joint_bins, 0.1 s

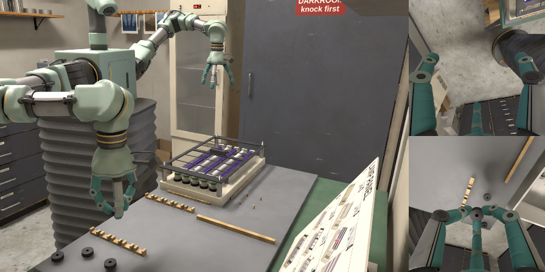R joints 102 88 -101 104 -126 111 -86, 360 -535 989, 0 -1 -100, -41 -91 1, 20, tips 0 -18 146, 15 9 146, -15 9 146. L joints -20 126 25 112 -86 93 -85, 393 376 1141, 0 0 -100, 0 -100 0, 142, tips 0 82 147, 71 -41 147, -71 -41 147. Torso joints 394. Base. Camera 685 -1093 1359, -22 93 -30, 97 23 2

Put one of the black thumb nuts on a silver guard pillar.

148 122 106 144 133 123 158 9 128 128 128 128 128 128 128 128 128 128 128 128 128 128 128 128 255 128 128 128 128 128 128 128 128 128 128 128 128 128
